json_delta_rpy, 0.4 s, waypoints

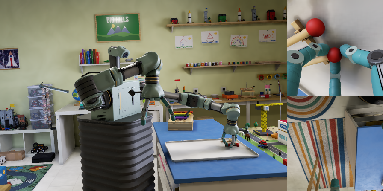R 444 -275 330, 0 0 -100, 0 100 0, 142, tips 0 -82 147, 71 41 147, -71 41 147. L 566 452 25, -14 20 -97, 56 -79 -24, 17, tips 0 17 146, 16 -9 147, -13 -8 146. Base. Camera 1025 -1242 557, -54 83 -11, 84 54 -5

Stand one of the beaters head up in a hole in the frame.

{"right": {"position": {"x": 0.4, "y": 0.5, "z": -0.2}, "rotation": {"roll": 0.0, "pitch": -0.1, "yaw": 0.0}, "index": {"index_x": -0.1, "index_y": 0.0, "index_z": 0.0}}, "left": {"position": {"x": -39.1, "y": 27.6, "z": 46.3}, "grip": 0.02, "thumb": {"thumb_x": 0.0, "thumb_y": -11.0, "thumb_z": -5.0}, "index": {"index_x": -16.1, "index_y": 9.8, "index_z": -9.0}, "middle": {"middle_x": 13.0, "middle_y": 7.0, "middle_z": -7.1}}, "base": {"forward": 0.0, "left": 0.1, "turn_left": 0.0}}
